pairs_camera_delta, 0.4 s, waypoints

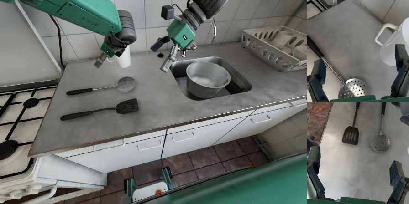R 12 -151 404, -65 59 48, -24 -76 60, 116. L -228 -218 529, -62 6 79, 37 -86 35, 116. Base. Head -15 51. Camera 428, 0 -62 -78

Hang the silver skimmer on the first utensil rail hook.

R: position x=+0 y=+0 z=+0 rotation rx=+0.0 ry=+0.0 rz=-0.1 | L: position x=-4 y=+40 z=-2 rotation rx=-12.6 ry=-4.5 rz=-17.5
